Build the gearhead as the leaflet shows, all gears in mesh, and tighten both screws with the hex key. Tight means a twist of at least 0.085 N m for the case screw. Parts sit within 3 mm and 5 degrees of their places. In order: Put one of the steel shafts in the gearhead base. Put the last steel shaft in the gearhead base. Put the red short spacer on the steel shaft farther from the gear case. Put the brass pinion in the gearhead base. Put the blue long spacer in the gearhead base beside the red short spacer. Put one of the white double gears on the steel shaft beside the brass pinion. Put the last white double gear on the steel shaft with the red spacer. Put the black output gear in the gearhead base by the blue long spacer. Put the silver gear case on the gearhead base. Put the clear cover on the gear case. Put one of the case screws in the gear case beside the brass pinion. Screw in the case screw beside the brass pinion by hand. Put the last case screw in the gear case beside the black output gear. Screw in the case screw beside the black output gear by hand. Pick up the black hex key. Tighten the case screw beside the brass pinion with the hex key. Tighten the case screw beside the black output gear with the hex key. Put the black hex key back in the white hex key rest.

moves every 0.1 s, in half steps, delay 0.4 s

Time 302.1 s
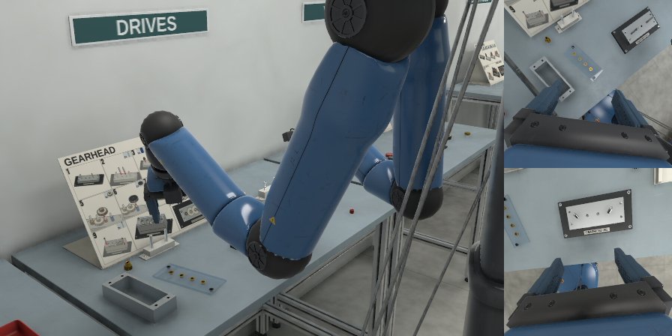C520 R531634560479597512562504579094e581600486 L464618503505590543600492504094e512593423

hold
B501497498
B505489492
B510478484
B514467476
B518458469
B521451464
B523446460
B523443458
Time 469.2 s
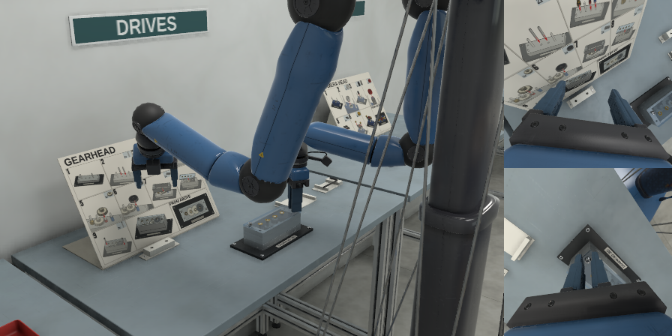C520 R531655593501600499525499403016e605601563 L439626571494587550599500513081e507596499

R502500500500438500500
hold
hold
R500500500500500500484
hold
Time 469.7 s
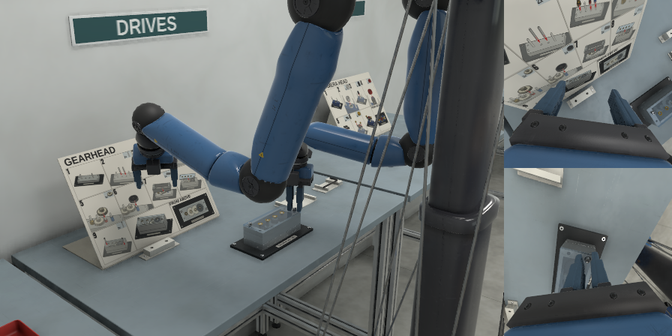C520 R531655593500600500598500482016e605600563 L439626571494587550599500513081e507596499

hold
R500498500
hold
hold
R502498500500508500500
R502498500500546500500
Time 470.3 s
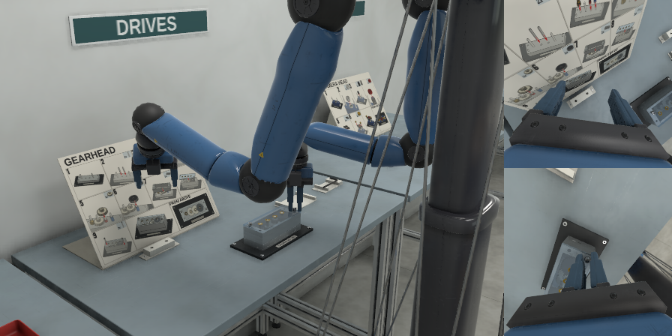C520 R531655593500600500600500491009e605601563 L439626571494587550599500513081e507596499

R502498500500588500500
R502498500500606500500
R502498500500608500500
R502498500500610498500
R502498500500610498500
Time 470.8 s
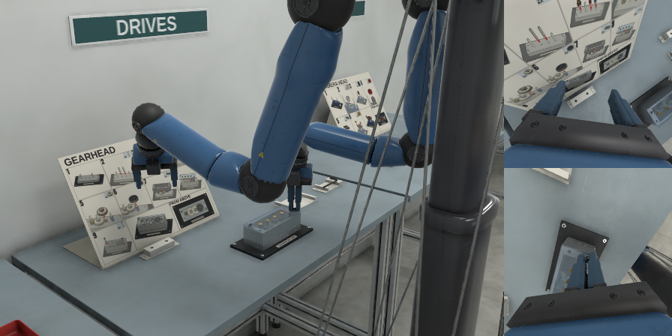C520 R531655593501600500597499476008e605601563 L439626571494587550599500513081e507596499

R502498500502608500500
R502498500502608500500
R502498500500608498500
R502498500500610498500
R502498500500610500500
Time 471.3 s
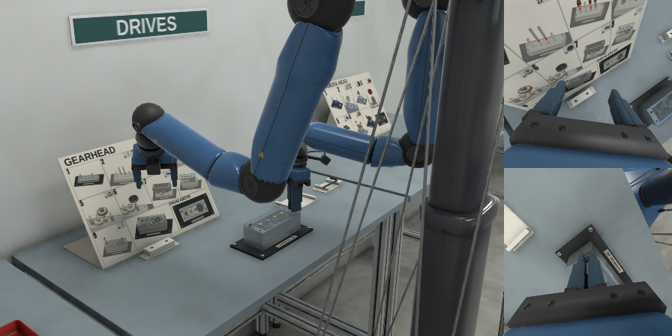C520 R531655593500600499529499404008e605601563 L439626571494587550599500513081e507596499

R502498500500608500500
R502498500500608500500
R502498500500608500500
R502498500502608498500
R502498500502610498500
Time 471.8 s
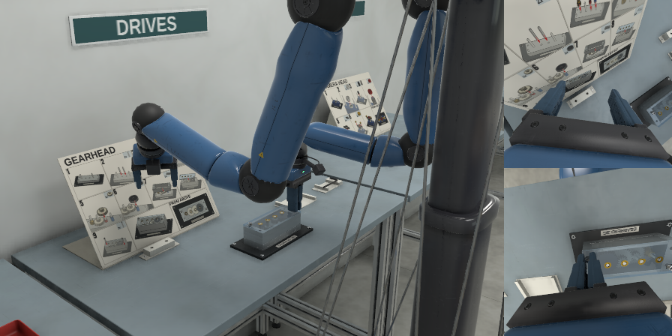C520 R531655593501600500431500428008e605601563 L439626571494587550599500513081e507596499

R502498500500608500500
R502498500500608500500
R502498500502608500500
R502498500502602500500
R502498500500564500500
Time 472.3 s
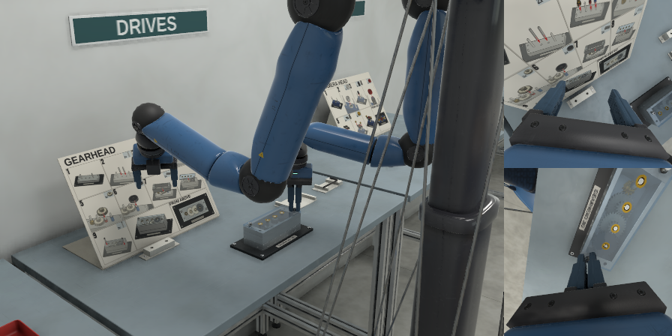C520 R531655593501600500403501523008e605601563 L439626571494587550599500513081e507596499

hold
hold
hold
R502498500500500500515
R502498500500500500513
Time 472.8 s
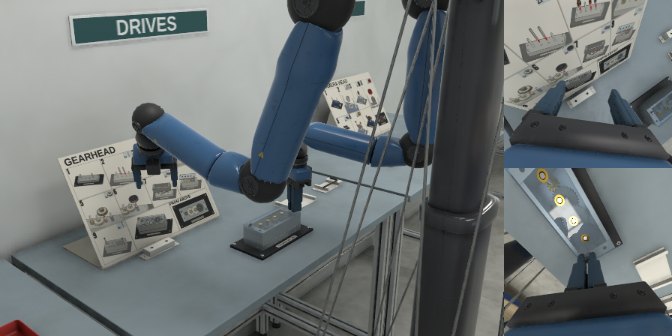C520 R531655593501600500455500589008e605600563 L439626571494587550599500513081e507596499

hold
hold
hold
hold
R500496500
R500488500
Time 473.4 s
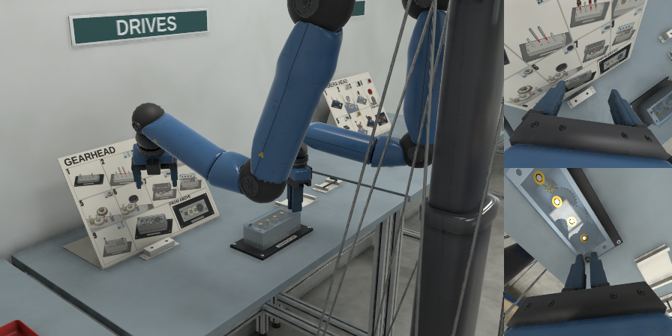C520 R531655593500600500459501591021e605600563 L439626571494587550599500513081e507596499

R500478502503500504500
R500470510506504509500
R502470522512510522500
R506478535519516537500
R511486549522524545500
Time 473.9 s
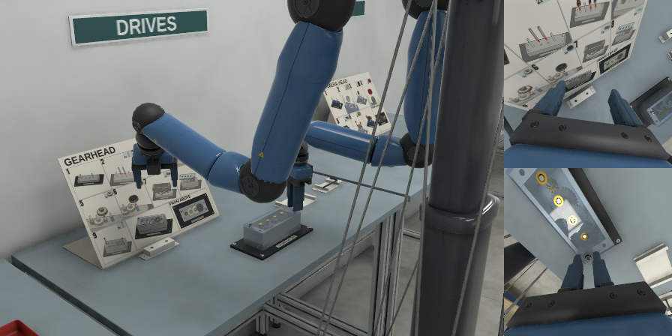C520 R532654593500600500459501591021e605600563 L439626571494587550599500513081e507596499

R517490560523532547500
R524494575519538539500
R534498587510542525500
R539502593501540516500
R541508594490538514500
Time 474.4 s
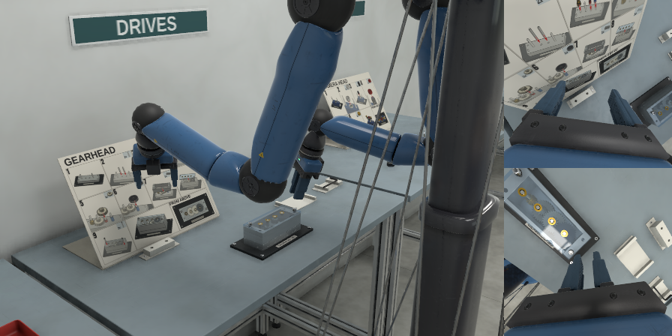C520 R533647602472595517477476594021e618599556 L439626571494587550599500513081e507596499

R538514587476530514500
R533518571467518518500
R526516554469510520500
R516512534476504514500
R507506517485500509500
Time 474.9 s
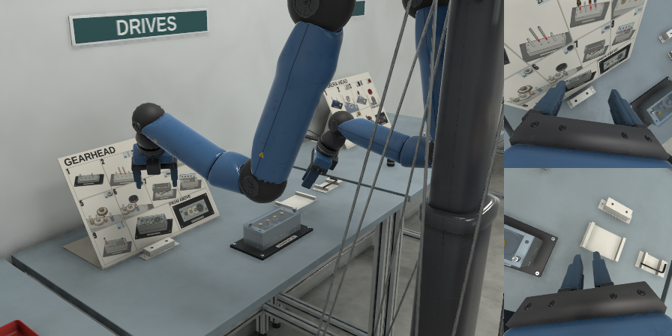C520 R543648626462588530518475595021e618597547 L439626571494586550599500513081e507596499

hold
R500500500
hold
hold
B499498502
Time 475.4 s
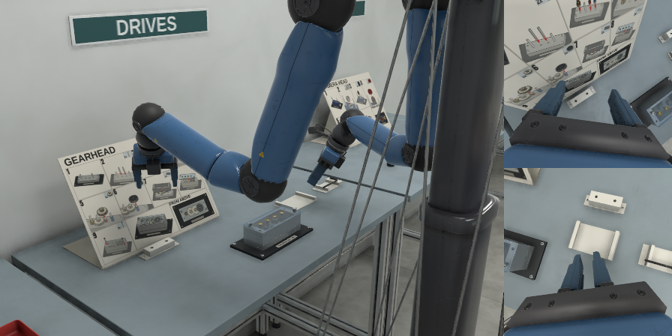C520 R548651637451586512525500597021e606600555 L439626571494587550599500513081e507596499

B496491509
B493482519
B490473528
B487466535
B485461540
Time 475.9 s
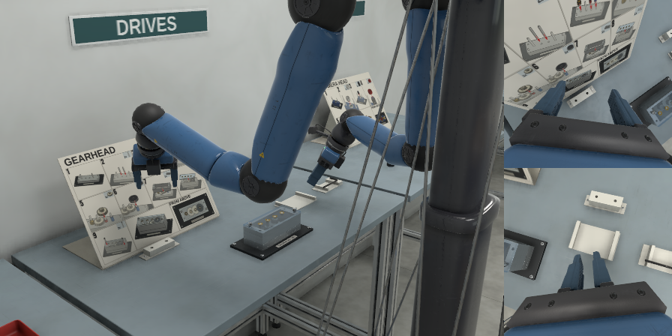C520 R548651637452587512525500597021e606600555 L439626571493587550599500513081e507596499

B485458542
B485459542
R498500500 B486461541
B487466536
B490472529
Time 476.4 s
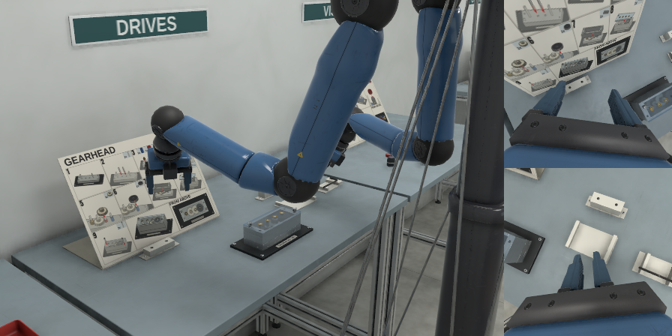C520 R548651641450587506512500599021e615600566 L450626561487587548597500526081e524596499

B493481520
B496491510
hold
hold
hold
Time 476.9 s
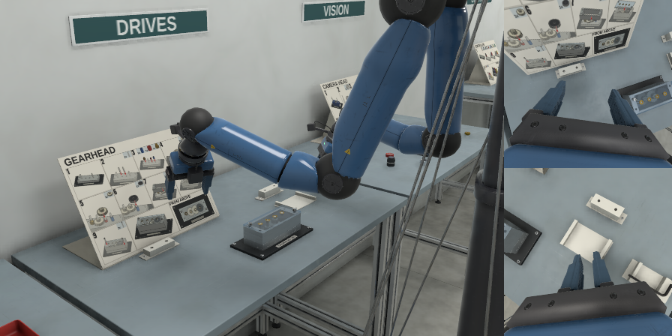C520 R549651645450587500499500600021e625600581 L460625554481587546593500538081e544596502

hold
hold
hold
hold
hold
